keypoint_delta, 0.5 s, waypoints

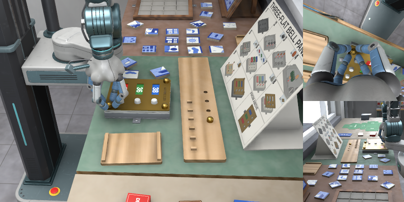R -148 668 912, 0 100 0, 45 0 89, 24, tips 0 -22 157, 22 0 157, 0 22 157, -22 0 158. Base. Camera 725, -2 59 80, 100 3 0

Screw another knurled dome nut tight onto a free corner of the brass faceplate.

R499500501515500499487501498t500501500i500500500m500500500r501500500 B500500500
